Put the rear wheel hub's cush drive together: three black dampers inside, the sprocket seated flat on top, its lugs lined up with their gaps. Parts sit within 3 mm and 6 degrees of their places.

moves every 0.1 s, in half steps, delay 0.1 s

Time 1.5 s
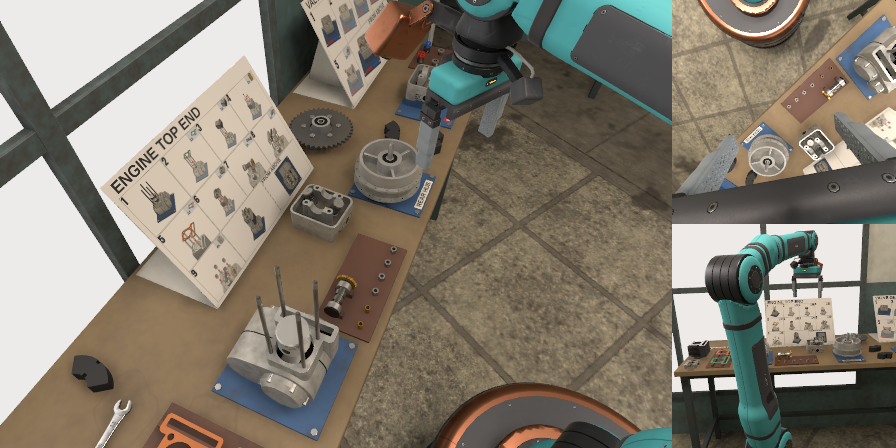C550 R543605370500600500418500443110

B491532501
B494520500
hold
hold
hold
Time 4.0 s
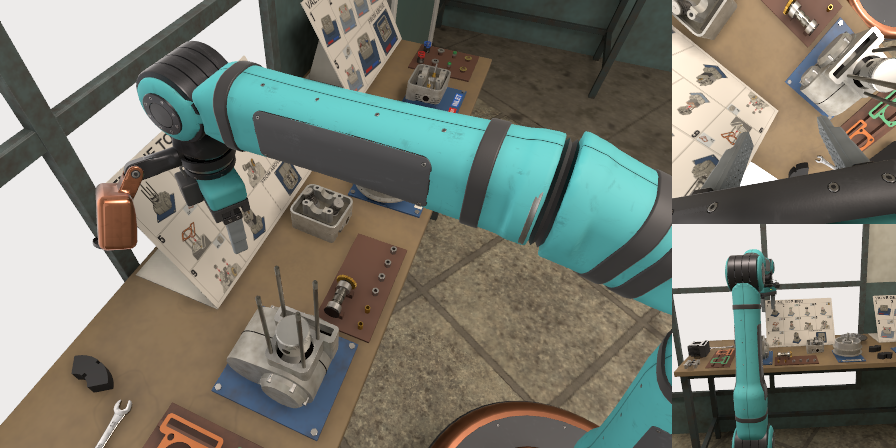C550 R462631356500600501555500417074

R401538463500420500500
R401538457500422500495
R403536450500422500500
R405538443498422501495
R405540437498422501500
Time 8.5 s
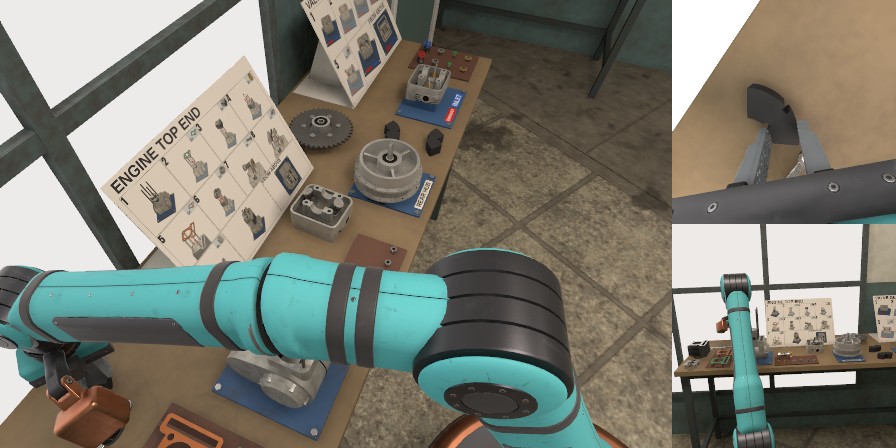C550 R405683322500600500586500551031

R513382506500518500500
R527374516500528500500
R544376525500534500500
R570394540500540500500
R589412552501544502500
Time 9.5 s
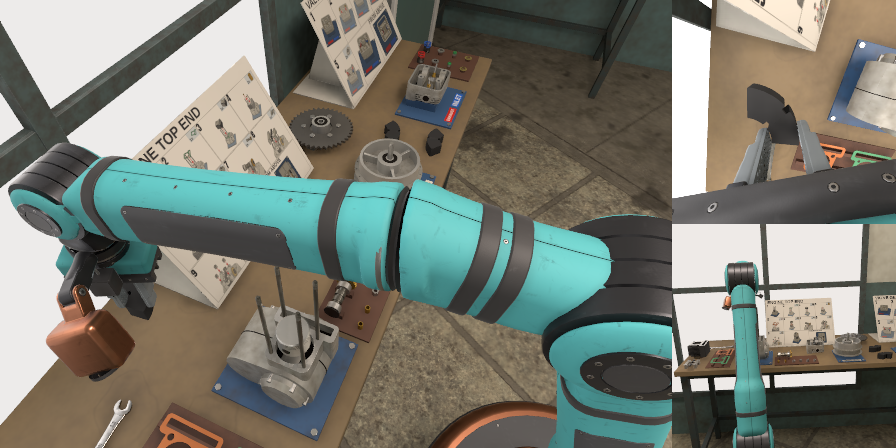C550 R432649339500600500600500500031

R618496574502560499500
R617498577500560500500
R615498578500562500500
R613498580500564500500
R611496581501564497500
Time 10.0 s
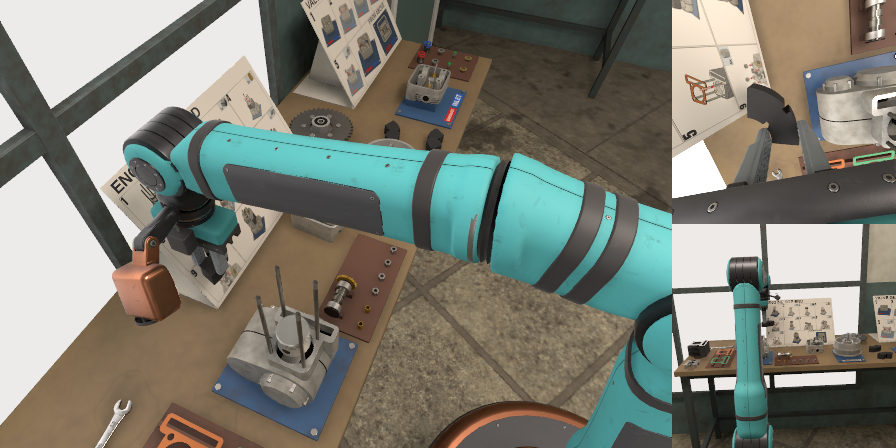C550 R456649355499600500590500456031

R611496585502564499500
R609496586502564499500
R608496588502564499500
R606498589500564500500
R605496592500562500500
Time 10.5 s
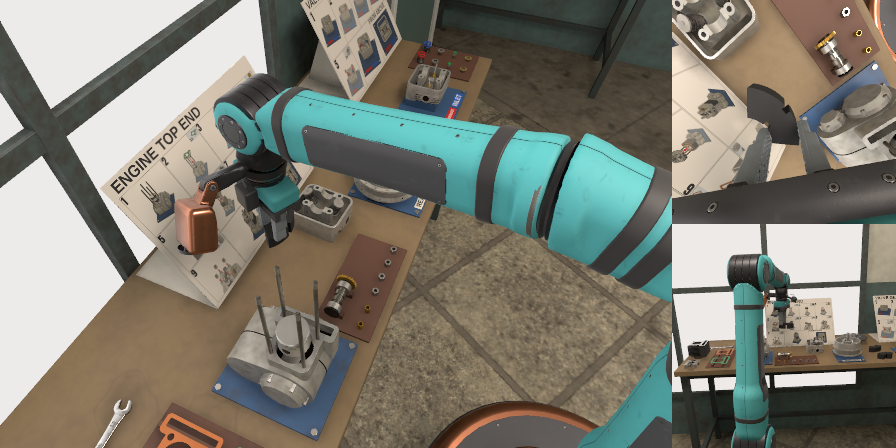C550 R479649374500600500559500420031

R601498595502562499500
R600498597501560497500
R596498598501558497500
R595498601501556497500
R591498602502554499500
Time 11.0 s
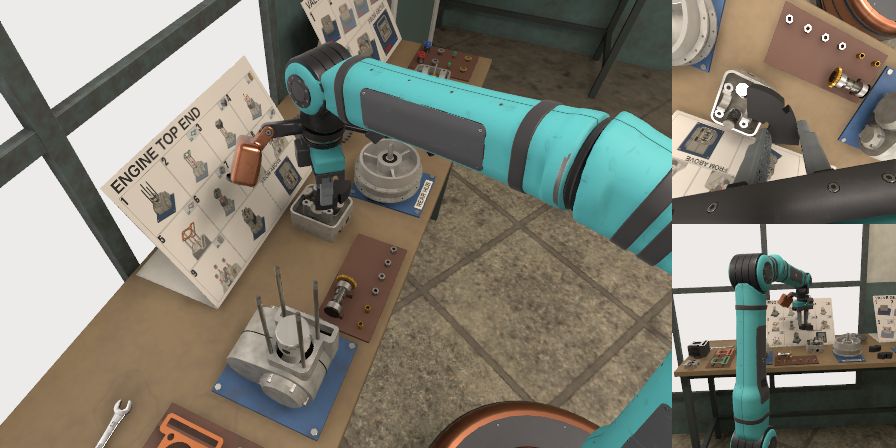C550 R500649394500600499518499402031

R592498604502550499500
R592500604502546499500
R592504604501542497500
R589512601501540497500
R580532593501536497500
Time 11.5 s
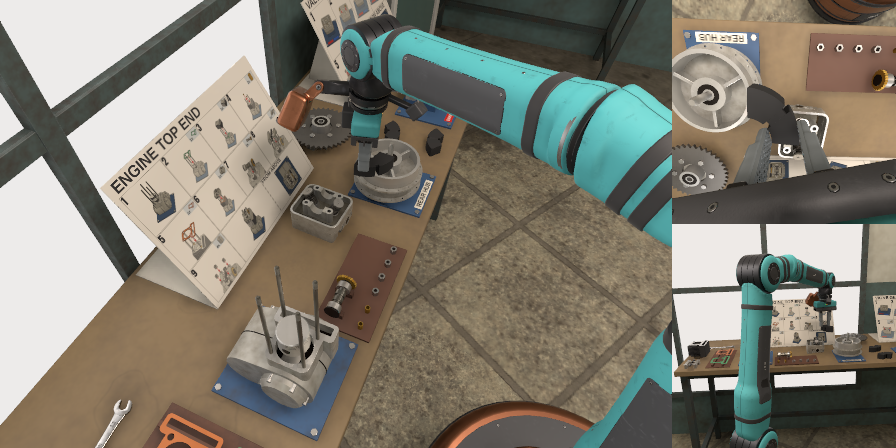C550 R519650417500600499482499402031

R568548578502530499500
R544556551502518499500
R523554524
R504536507
hold
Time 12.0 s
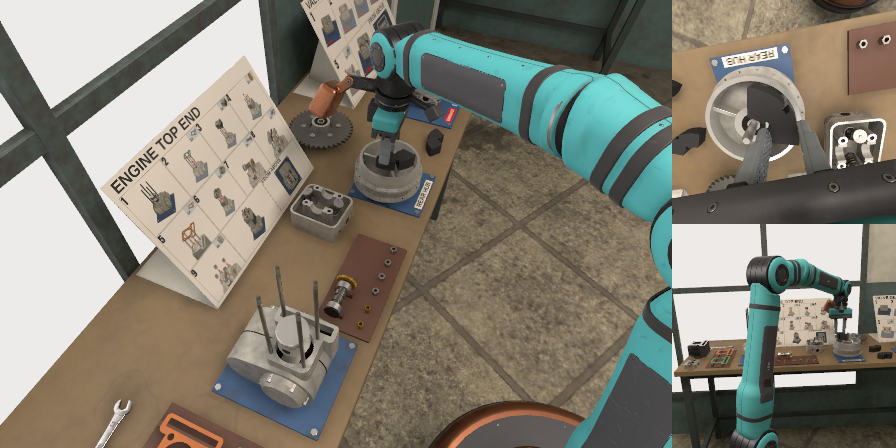C550 R530660430500600499465499406031

hold
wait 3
R499498496
hold
R499498496
hold
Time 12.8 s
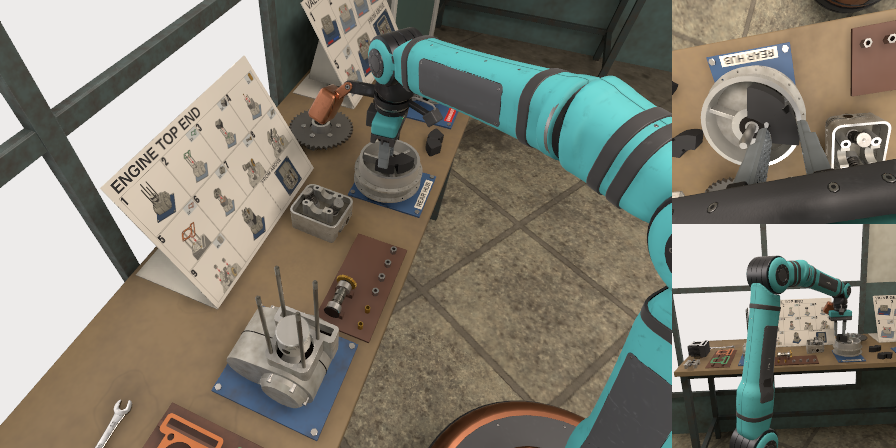C550 R530662430500600500466500406031

hold
R499500498
R500504500
R500506500498500501500
R502508499
R501508497
R501510497
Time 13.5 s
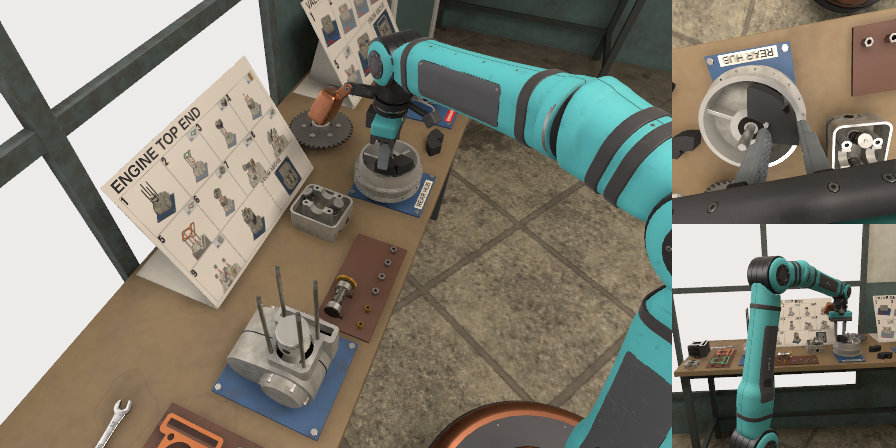C550 R530663430500600499466499406031

R499510498
R500510500
R499510498
R501508497
R501508497
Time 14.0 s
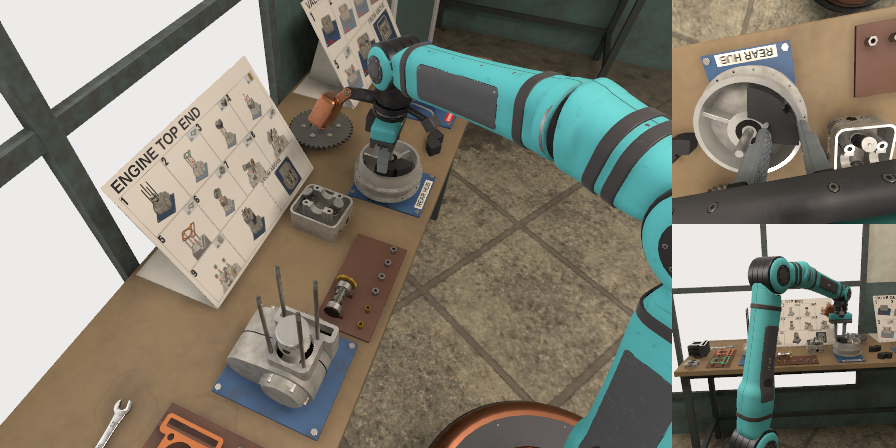C550 R530665430500600499466499406031

R499510498
R499510498
R499510498
R499508498
hold
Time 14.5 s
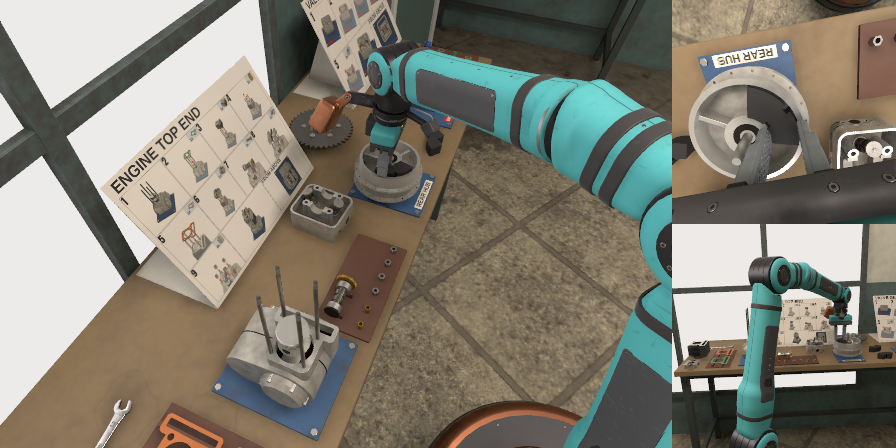C550 R530668430500600499466499406031

R499500498500500500510
R499498498500500500507
hold
hold
hold
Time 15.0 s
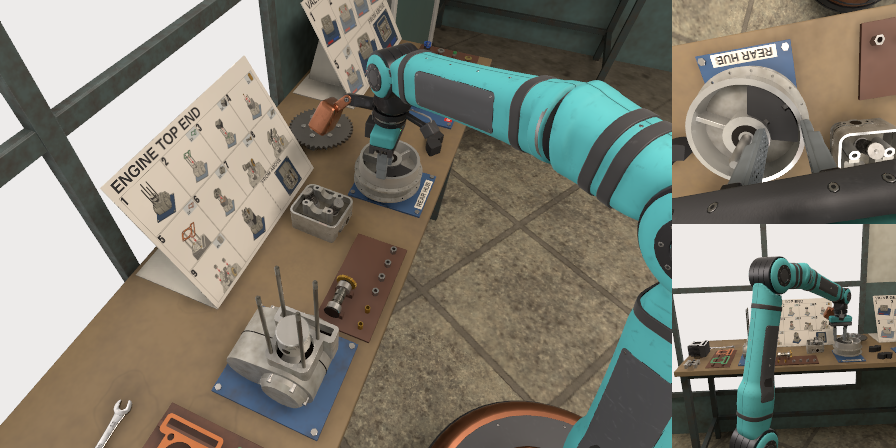C550 R530669430500600499466499406038

hold
R501474497
R503450501500502500500
R506422517501506502500
R509416539501512502500
R516432573504530505500
R520454599504550507505
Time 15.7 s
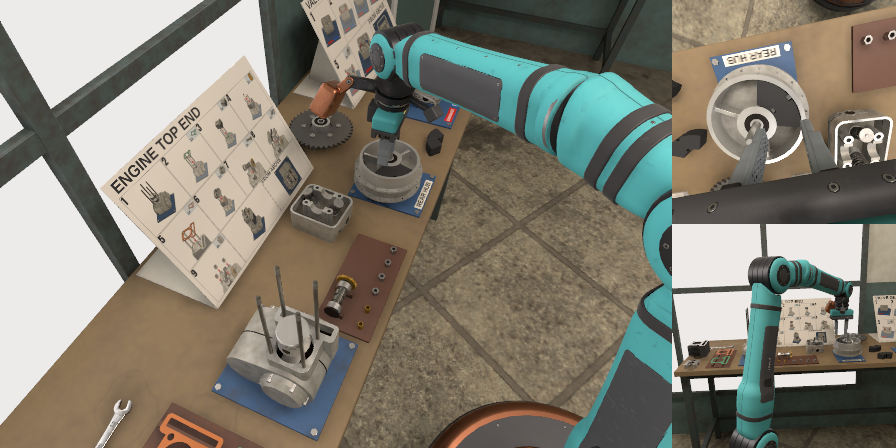C550 R530659432500600499463499407037

R524476610507566508500
R523488606509574508505
R522494598511574507500
R521498594513576506500
R523506594513574506500
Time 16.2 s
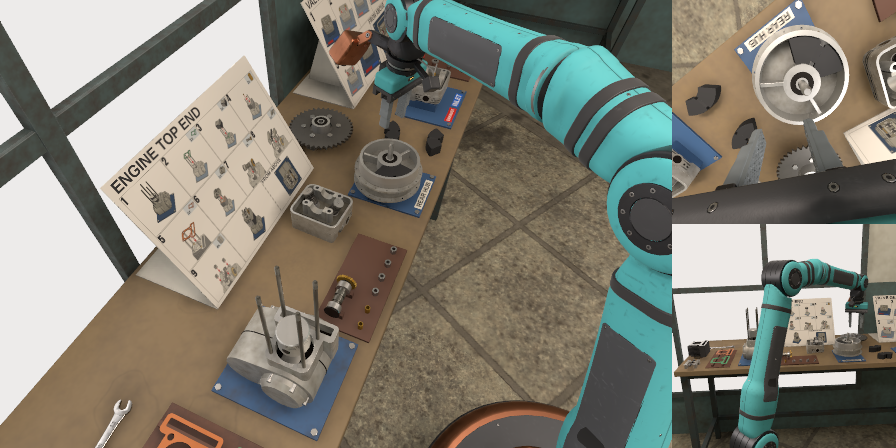C550 R535653454495600504426499432044

R521514594513576506505
R522528592514574504500
R521546588513574502500
R520570573513568500500
R515588556510558499500
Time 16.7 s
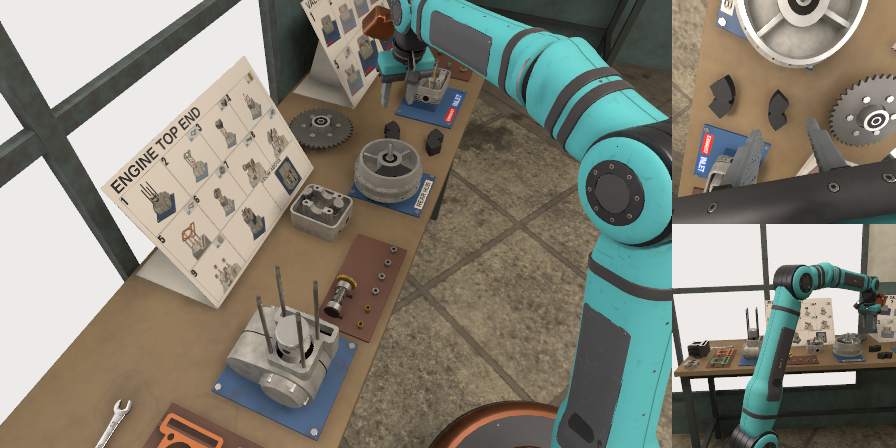C550 R539657474496599515402499482049

R509584533508536499500
R503566514506518498500
R501538502
hold
hold
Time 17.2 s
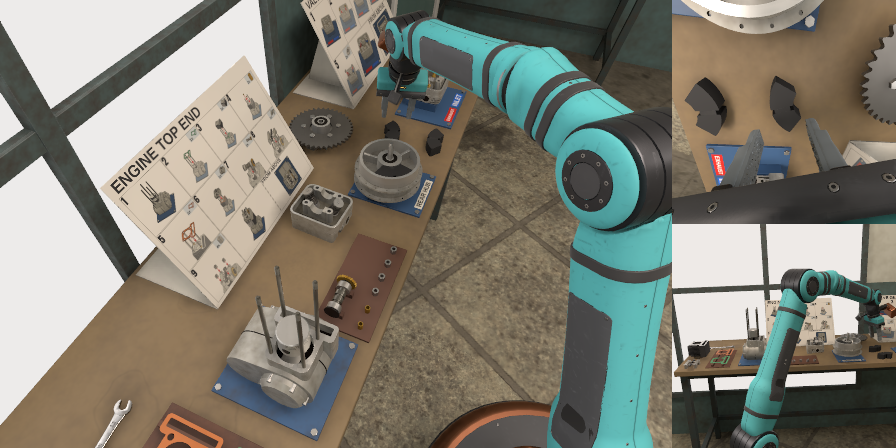C550 R542673482501598520400500509049

hold
hold
hold
R497512499
R497530499
R497546499
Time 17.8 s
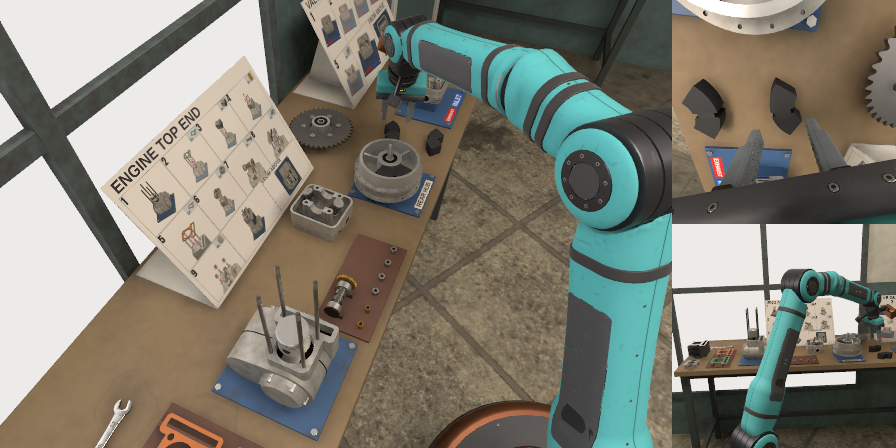C550 R541674482502598521400500508049

R499550498
R499542496
R499532496
hold
R499506498
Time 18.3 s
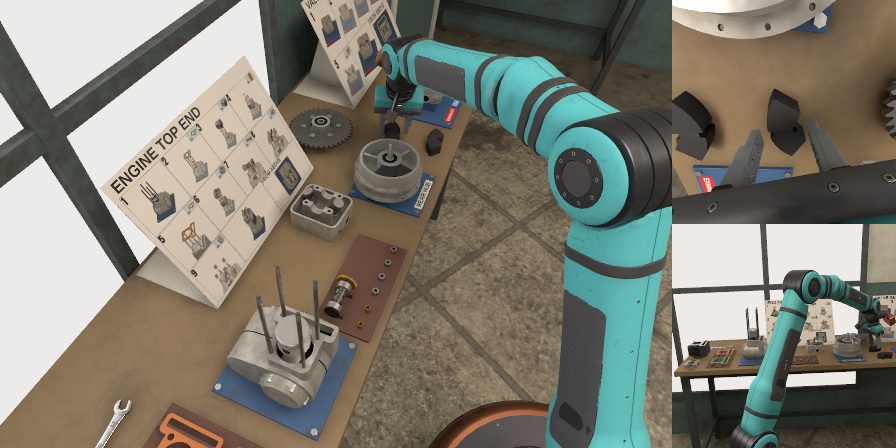C550 R541684482502598521400500508049

hold
R499498498500500500460
R499498498500500500460
R501498497500500500460
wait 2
R499496498500500500463
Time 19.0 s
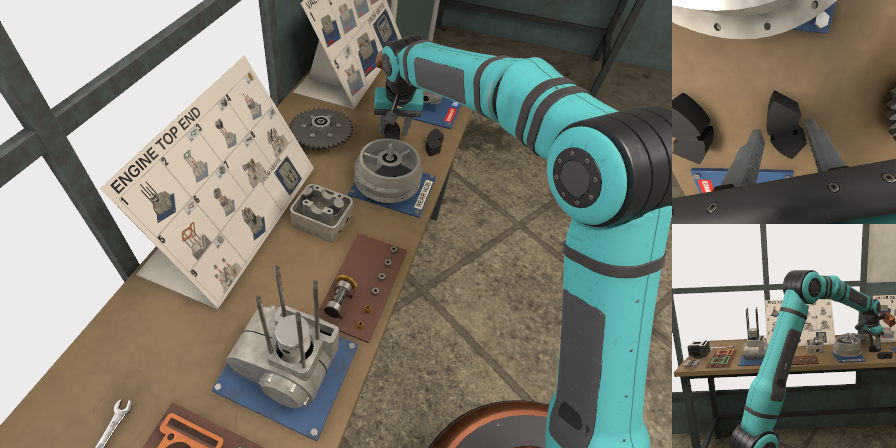C550 R541685482502598521400500508037

hold
hold
R499474496
R499448496500498500500
R499410496500490500500
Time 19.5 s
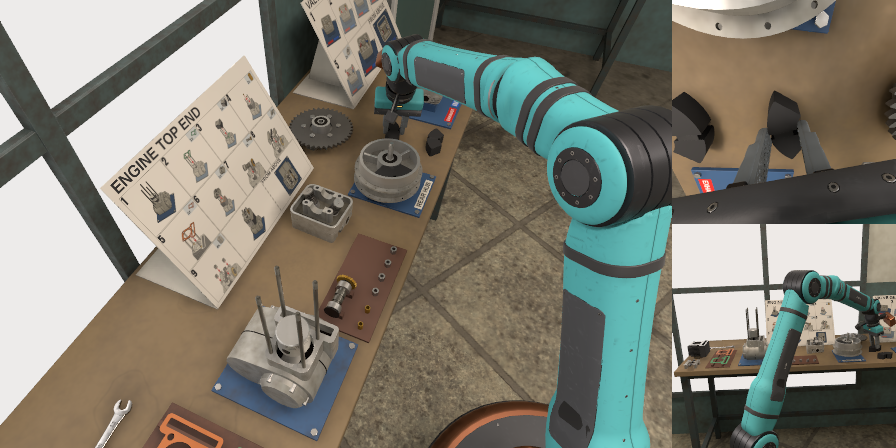C550 R541683482502598520400500508031

R499388492500482500500
R499376484500470500500
R499376471502462499500
R499390454500456500500
R500406437500454500500
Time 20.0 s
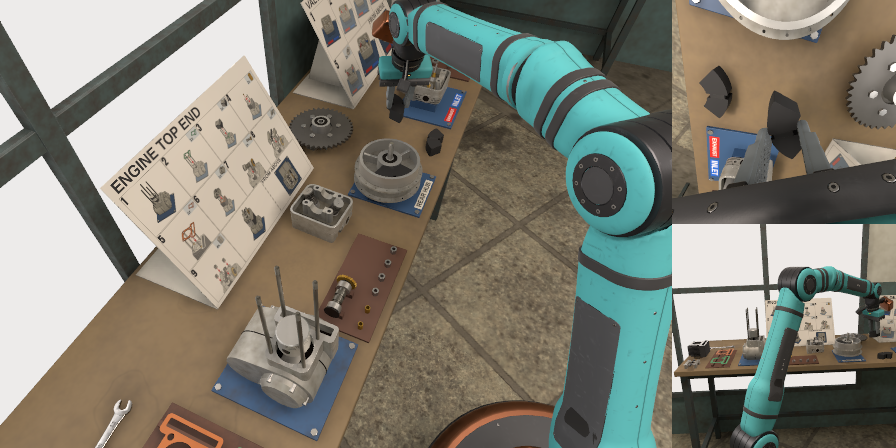C550 R541660479498598521401500490031

R504434417500454500500
R502458400501454502500
R504482387500456500500
R502502381498456501500
R504530391498462501500
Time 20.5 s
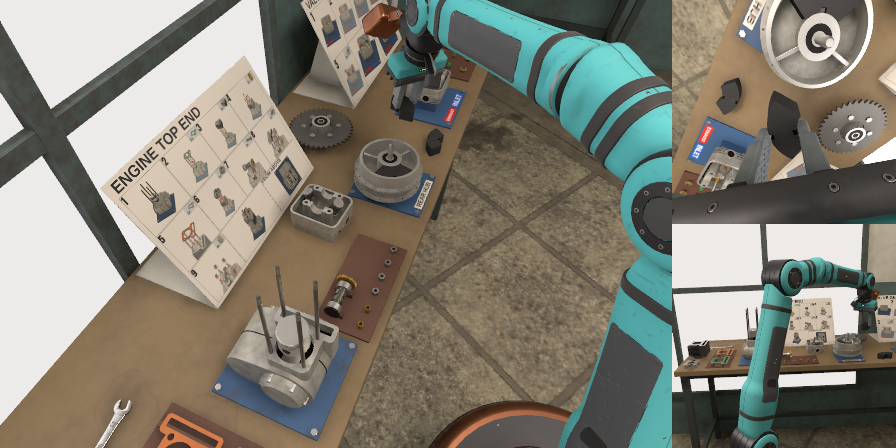C550 R542649460491598519410500457031

R503552408498468501500
R502562442
R501556472
R499534492500498500500
R501514497
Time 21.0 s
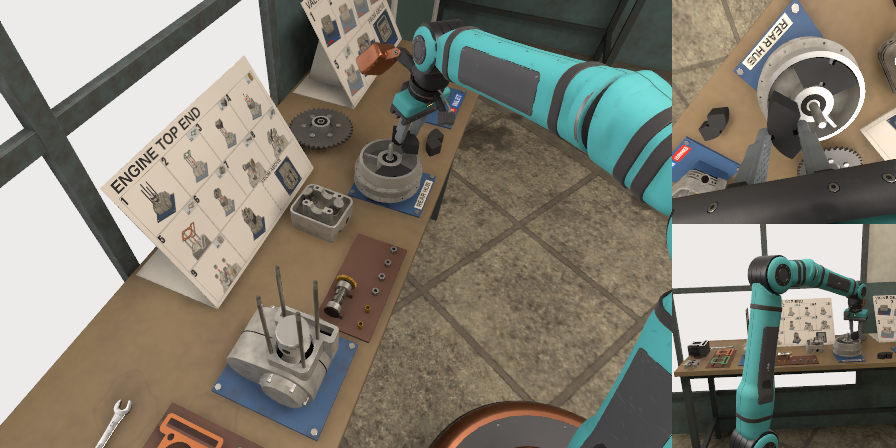C550 R542660446488598517418500442031

R501500497
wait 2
R499498498
R499500498
R500504500499500503500
R500508500
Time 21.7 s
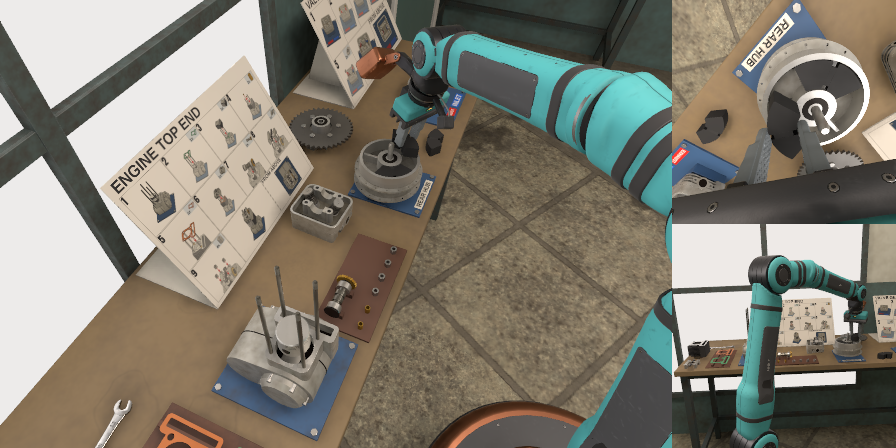C550 R542662446488598517419500442031

R502510499
R501510497
R501510497
R499510498
R499510498
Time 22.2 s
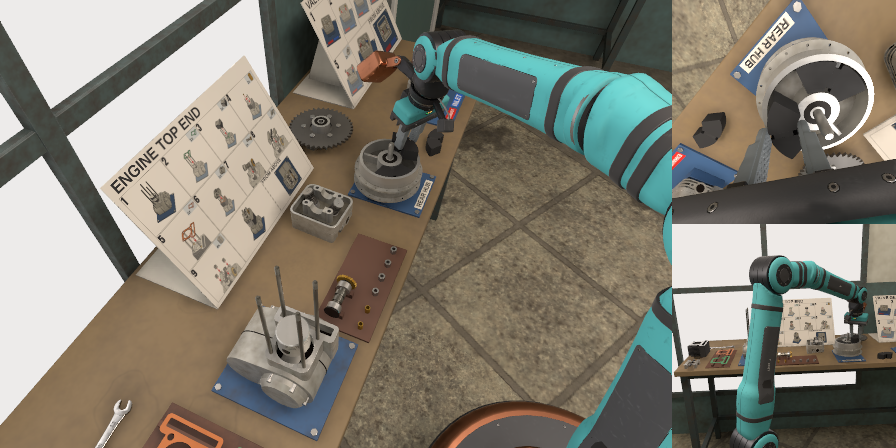C550 R543664446487598516419499442031

R499510498
R501510497
R501512497
R499512498
hold
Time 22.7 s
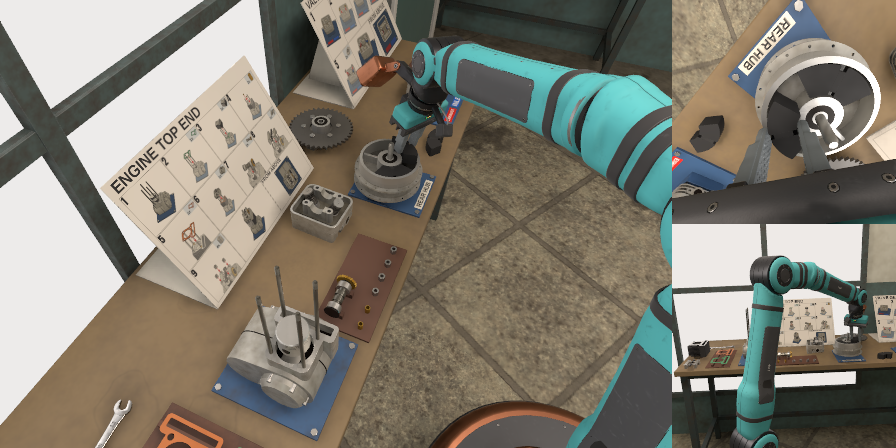C550 R543667446487598516419499442031

R499500498500500500510
R499498498500500500508
hold
hold
hold
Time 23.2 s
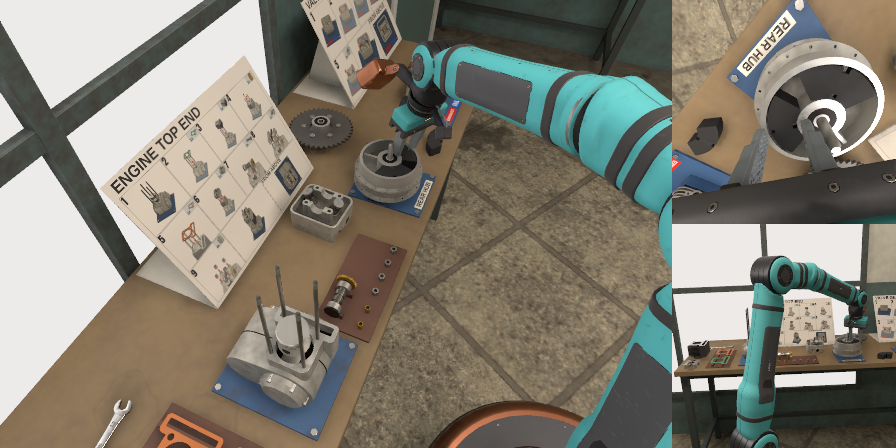C550 R542668446487598516419499442039

R501496497
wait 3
R499474498
R502448499
R513420513502506499500
R527412531502514499500
R549428559502534499500
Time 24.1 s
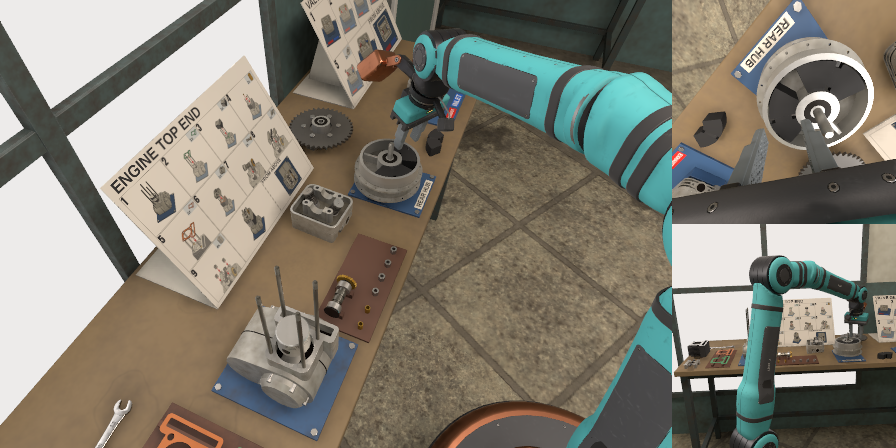C550 R543662447487598516418499442039

R567454579500554500506
R574484589499572498500
R574502587499578498506
R568524578501580497500
R561546570501578497500
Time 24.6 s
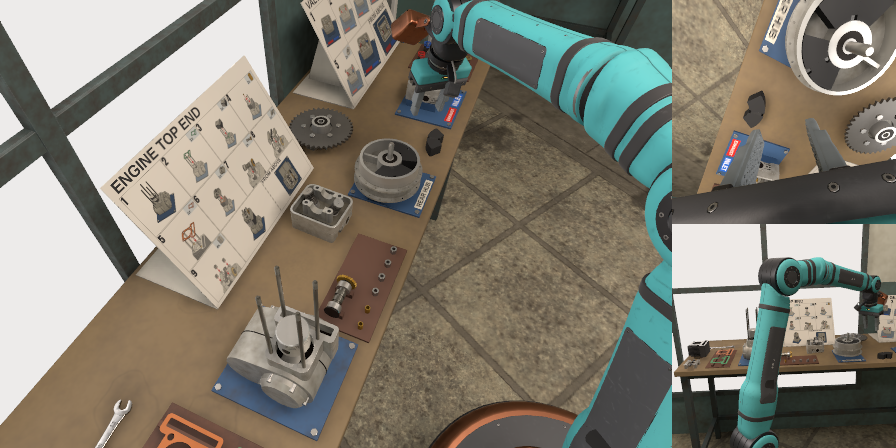C550 R556653463495598519403499477049

R549576553501572497500
R536594539501562497500
R519590519502540499500
R509570508
R502540499
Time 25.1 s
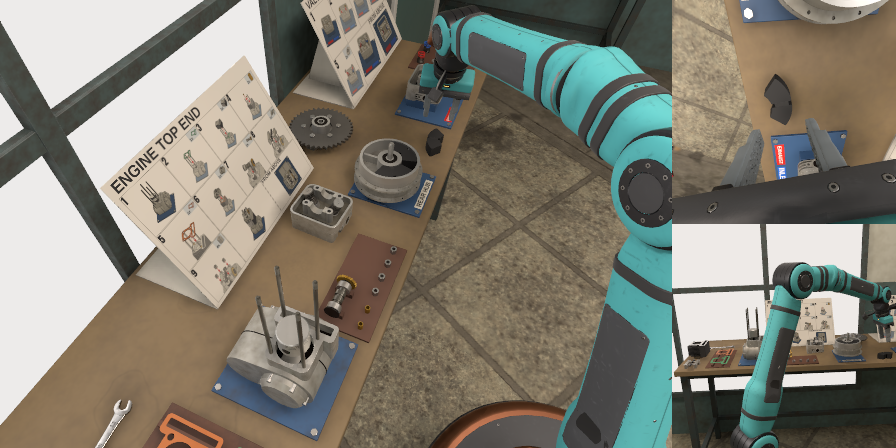C550 R566668474505598519404500527049

hold
hold
hold
hold
R499514498
R499530498
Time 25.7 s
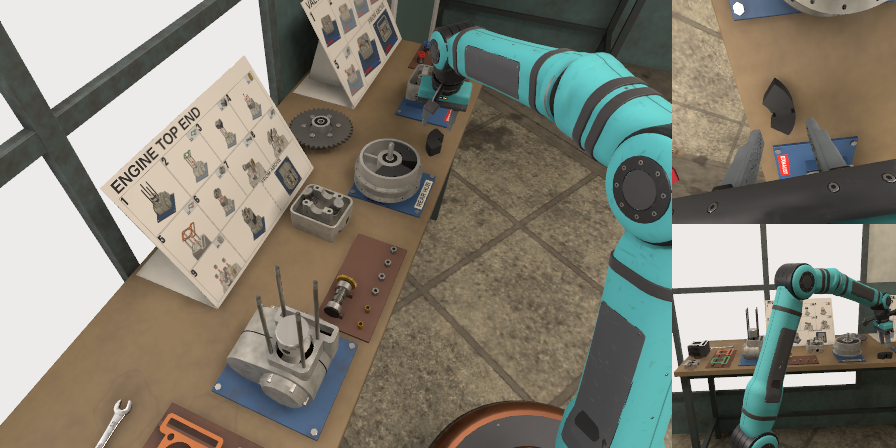C550 R566673475506598520404500529049

R499546498
R500548500
R499542498
R499532498
R499516496
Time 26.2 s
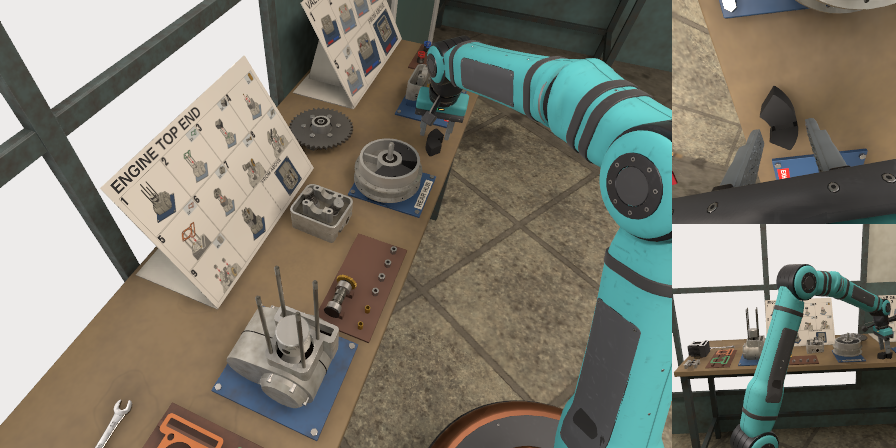C550 R566682475506598520404500529049

hold
hold
hold
R499498498501500497460
R499498498501500497460
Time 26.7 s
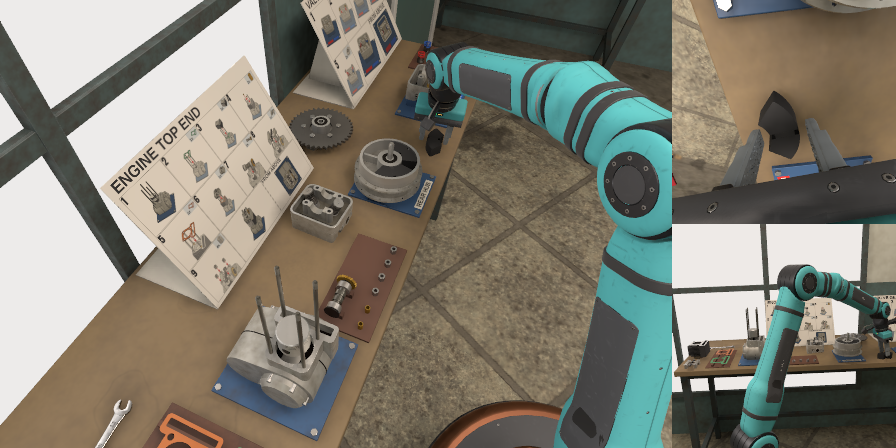C550 R566684475506598520404500529049

R499498498500500500460
R499498498500500500490
R499498498500500500490
R499498498500500500490
hold
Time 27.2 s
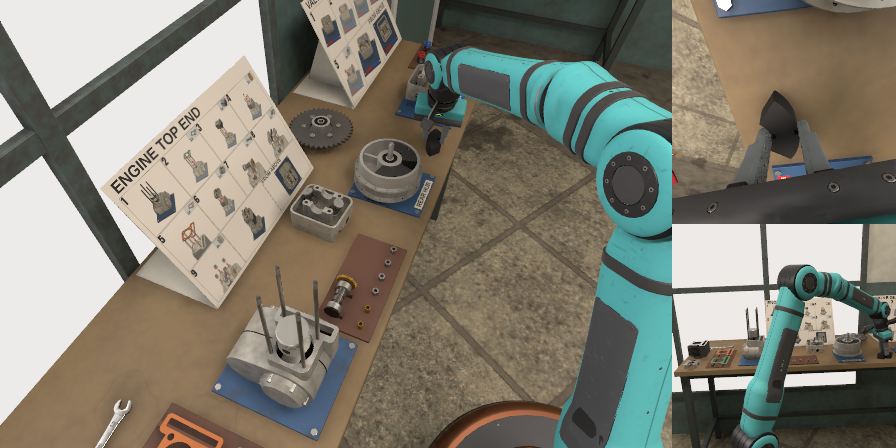C550 R566684475507598520404501529031

hold
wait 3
R499472498
R499444498
R499406496500502500500
R497382492
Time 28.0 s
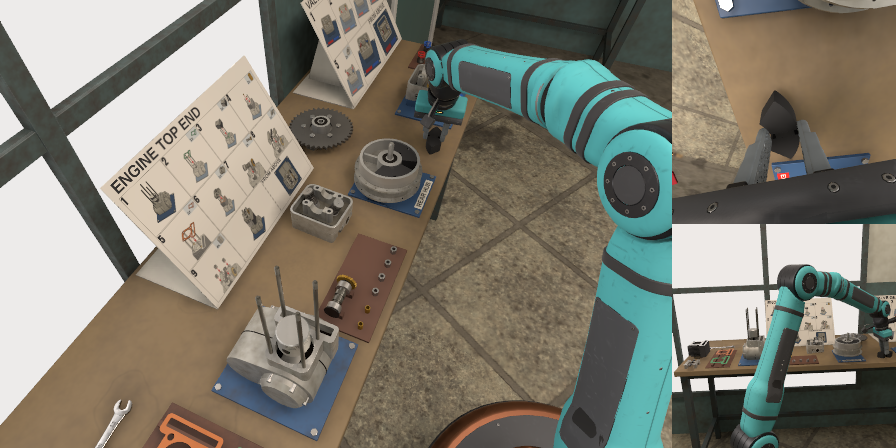C550 R566681475506598520404500529031

R492370484500504500500
R484366470502504499500
R471382444502506499500
R457408422500506500500
R440442404500508500500
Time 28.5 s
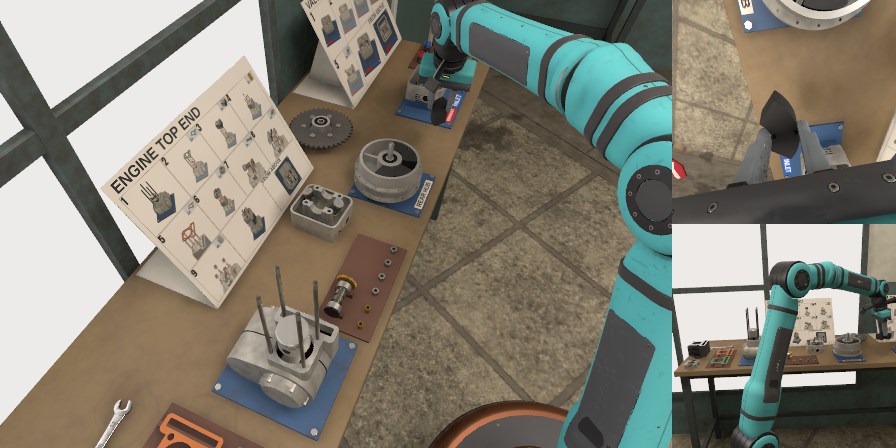C550 R564656470507598520405500531031

R425472396498508501500
R407490405500508500500
R393498420498506501500
R379502441500506500500
R374508458498506501500
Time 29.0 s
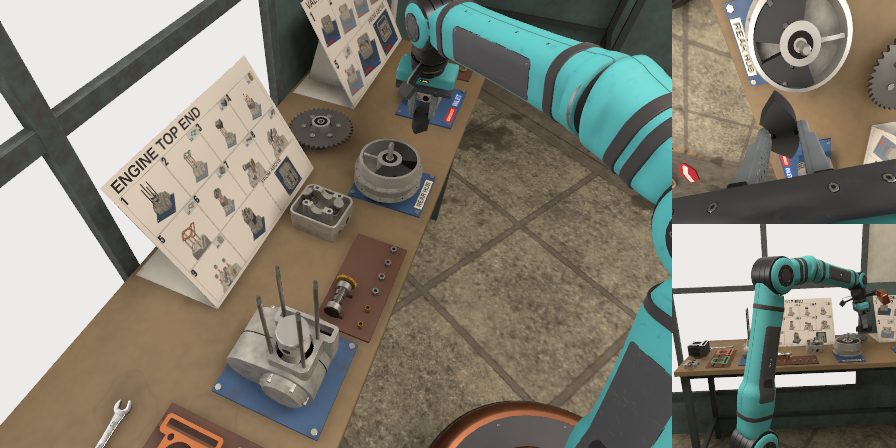C550 R547649451508598520407500537031

R383528472
R403550480
R439562489501502502500
R472560492
R495538497
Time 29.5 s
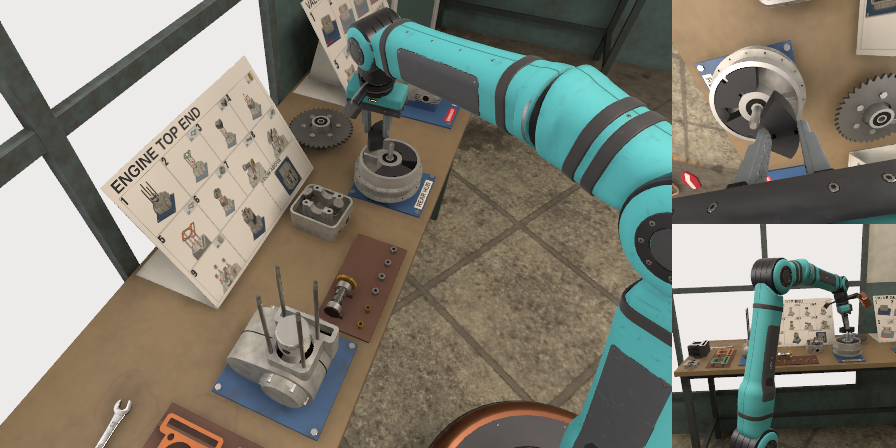C550 R525656444509598519408501539031

R501516497
hold
hold
hold
R501500497
R499504498499500498500
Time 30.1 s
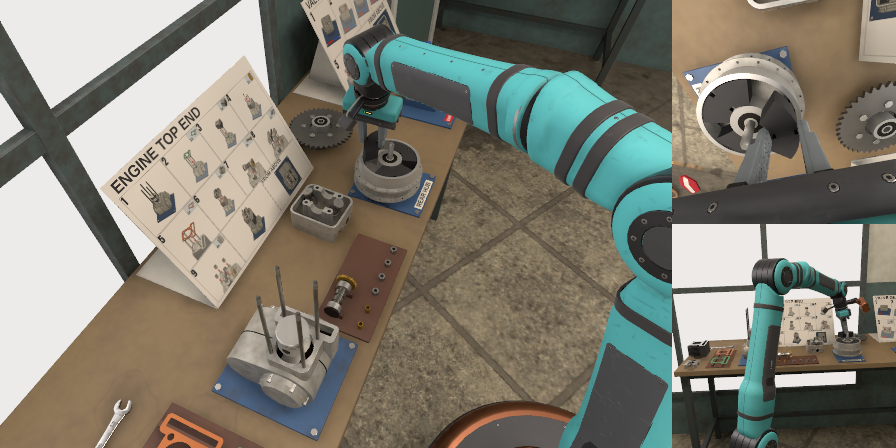C550 R524661444508598519408500540031

R499508498
R499510498
R501512497
R501510497
R501512497
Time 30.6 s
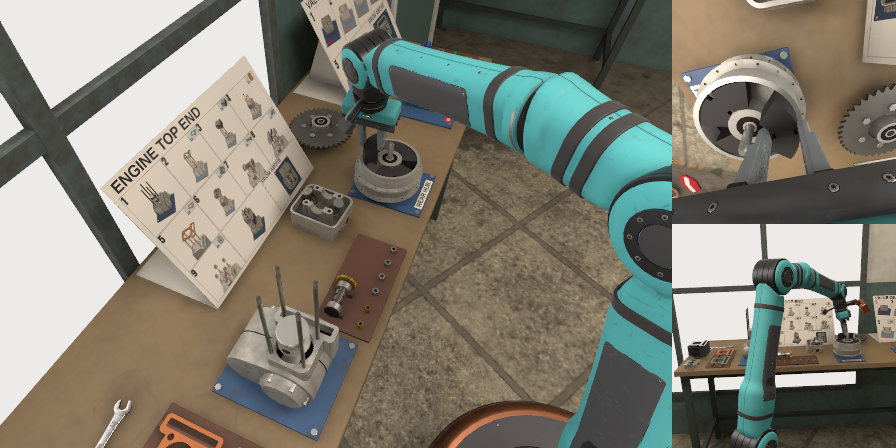C550 R524664444509598519408501540031

R502510499
R501512497
R500510500
R499510498
R499508498
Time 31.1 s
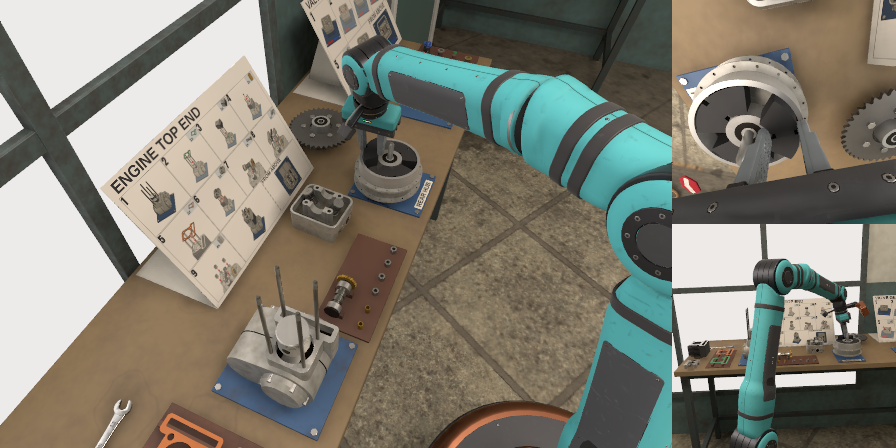C550 R524667444509598519408501540031

R501506497
R501502497500500500510
R502500499500500500508
hold
hold
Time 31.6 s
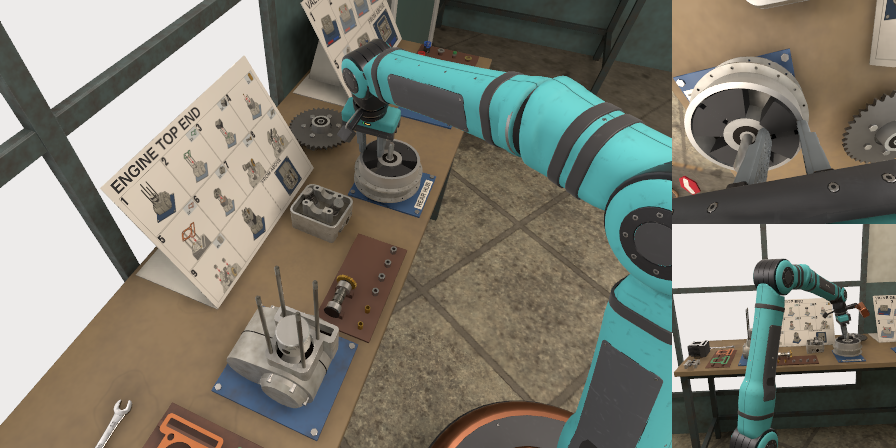C550 R524668444509598519408501540031

R499496498
hold
hold
hold
R501474497
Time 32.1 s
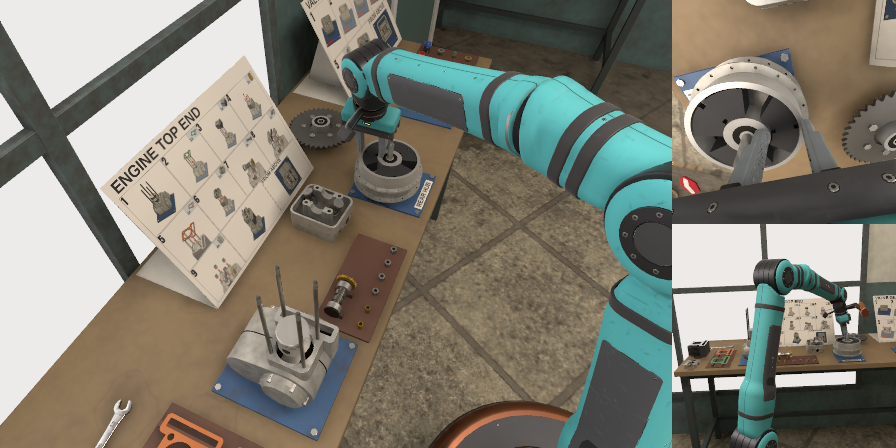C550 R524668444509598519408501540039

R498448501
R485420518501506502500
R469412540499514503505
R447432568493532504500
R430458587489550506508
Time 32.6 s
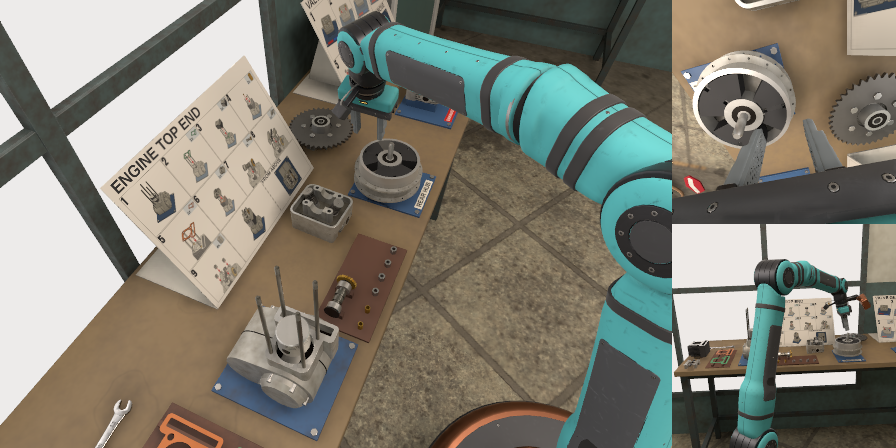C550 R521656448509598518410500544044

R423482598486568509500
R419496599487576513509
R423506598488580515500
R423520598491578516503
R432544592492570515500
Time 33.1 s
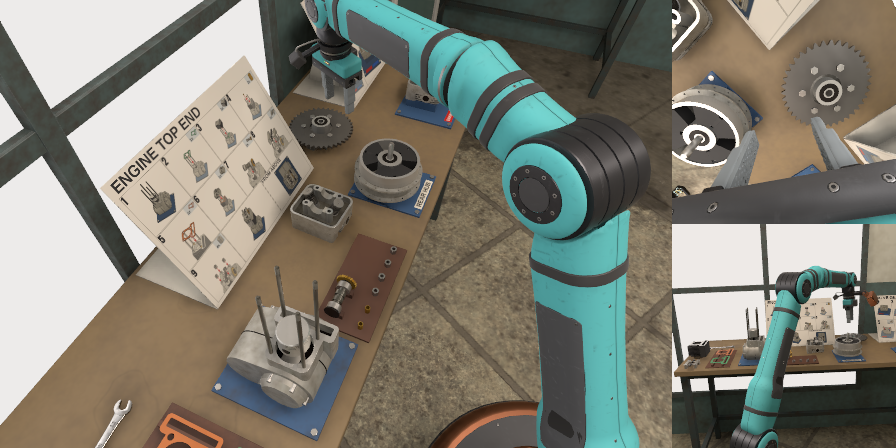C550 R504653468507600505443500582064

R444564584494558513500
R465570560497536509500
R483560537
R494536515501504502500
hold
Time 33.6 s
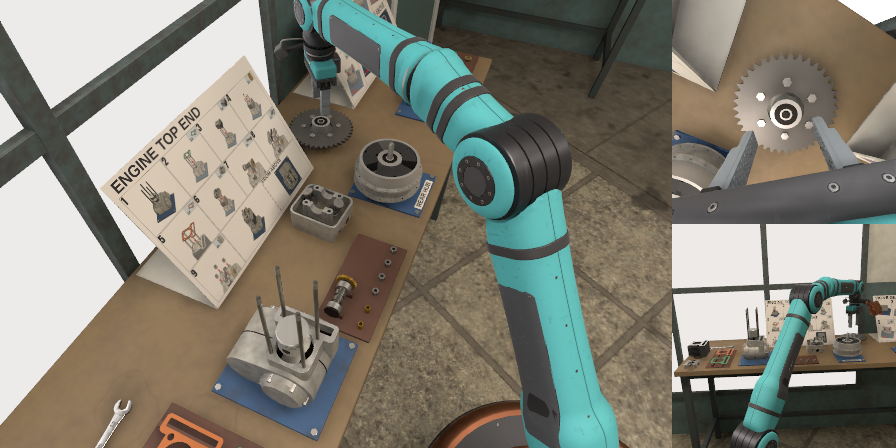C550 R495665483500600500472500596064

hold
hold
hold
R501516497
R501536497
R501554497
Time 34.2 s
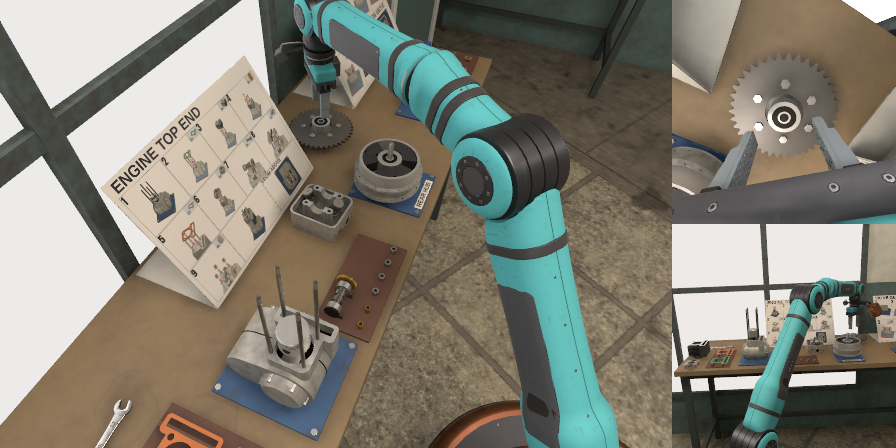C550 R495668483500600500472500596064

R499558498
R500548500
R501536497
R501518497
hold
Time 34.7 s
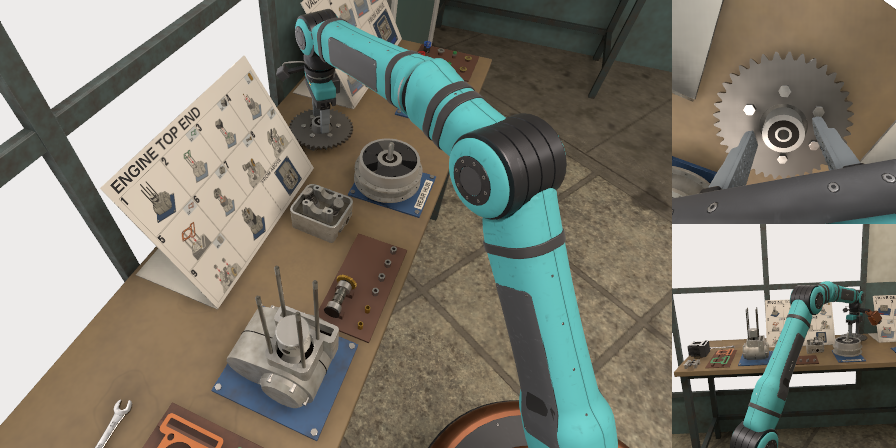C550 R495679483500600500472500596064

hold
hold
R500498500500500500460
R500498500500500500460
R499498498500500500460
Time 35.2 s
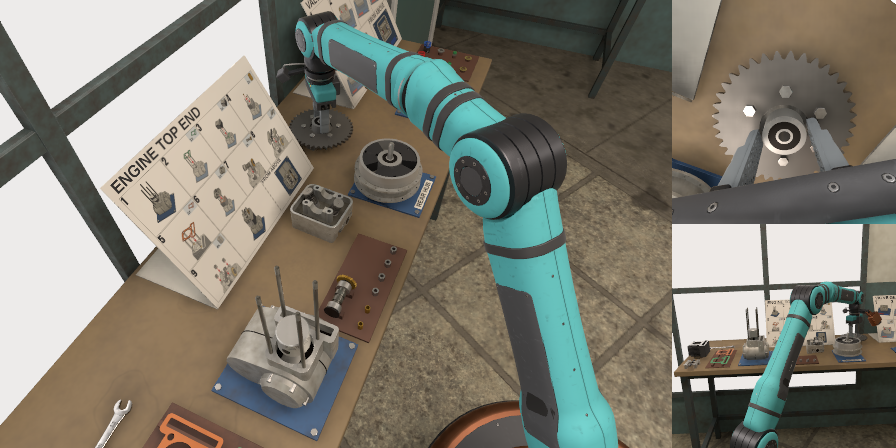C550 R495680483500600500472500596044

R501498497500500500490
R499498498500500500490
R501498497500500500490
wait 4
R499474498
R501448497
R503408495500504500500
R507378489501508502500
R516358480503514501500
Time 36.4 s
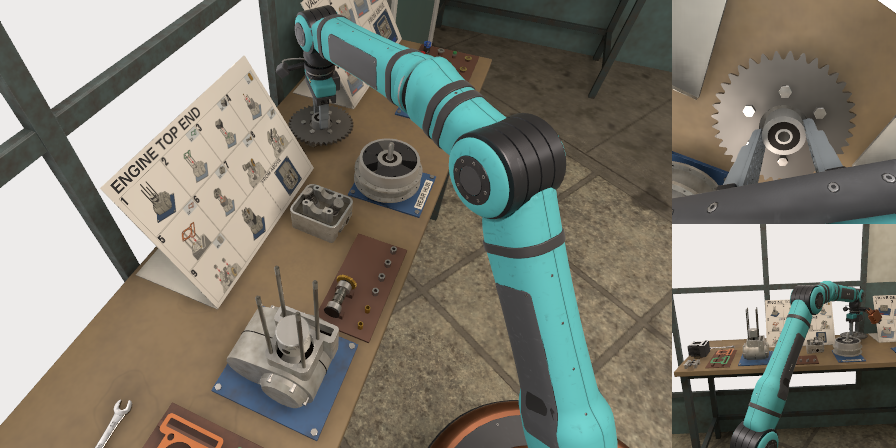C550 R495675483500600499472501596044

R527362468502518499500
R544378449502522499500
R557400432500524500500
R573430416500526500500
R581450408500526500500
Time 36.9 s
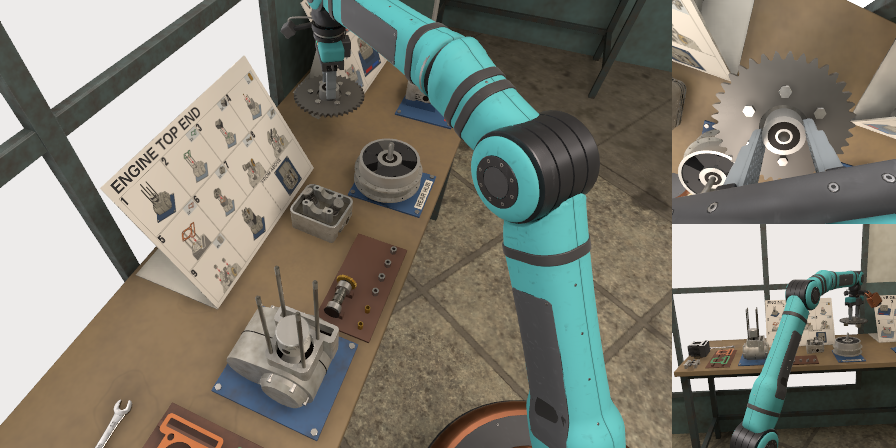C550 R501650476500600500486500599044

R585470402500526500500
R586482399500526500500
R588490399500524500500
R586496399500522500500
R583504402500518500500
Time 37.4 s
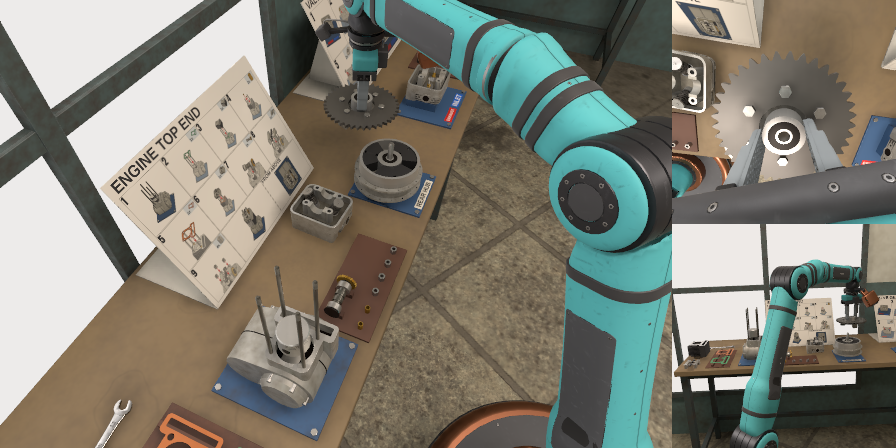C550 R520645456500600501506499600044

R574514412497514499500
R552524440499508498500
R529530467
R509522489
hold
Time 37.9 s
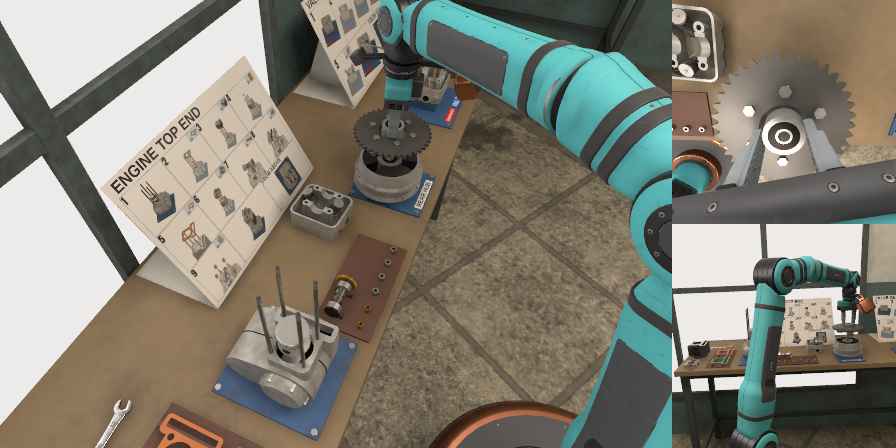C550 R534650440500600501515499599044

hold
hold
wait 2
R499492498
R499496498
R499500498500502500500
